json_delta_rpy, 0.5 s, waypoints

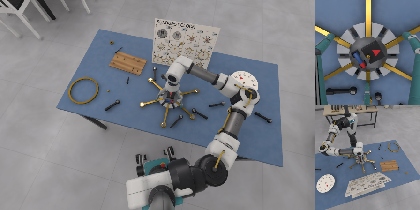R 521 -191 841, 2 0 -100, 5 -100 0, 175, tips 0 -101 198, 92 51 196, -93 52 195. Base. Camera 132 -16 1754, 35 -8 -93, -22 -98 0

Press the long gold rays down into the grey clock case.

{"arm": {"position": {"x": -0.9, "y": -3.5, "z": 19.4}, "rotation": {"roll": -0.3, "pitch": 1.1, "yaw": -4.8}, "grip": 0.94, "thumb": {"thumb_x": 0.0, "thumb_y": 11.0, "thumb_z": 4.2}, "index": {"index_x": -18.6, "index_y": -5.5, "index_z": 7.7}, "middle": {"middle_x": 17.7, "middle_y": -7.2, "middle_z": 7.0}}, "base": {"forward": -0.2, "left": 0.2, "turn_left": 0.0}}
